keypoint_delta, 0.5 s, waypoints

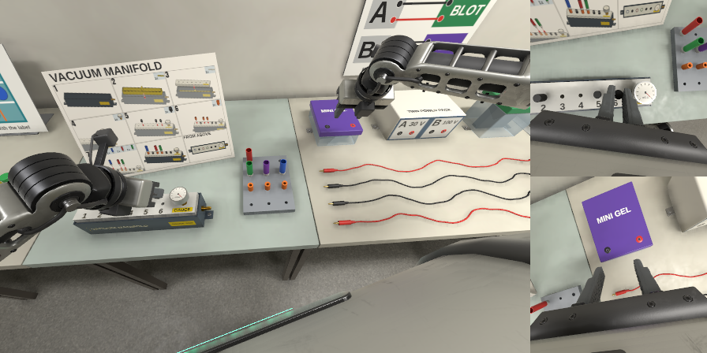R 227 372 482, 2 89 46, 100 0 -4, 50. L -247 405 251, 9 87 48, 98 0 -18, 13. Base. Head -18 54. Camera 537, 0 81 59, 100 0 0

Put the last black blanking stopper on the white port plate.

R500500500 L499521499487500504512500499 B500500500
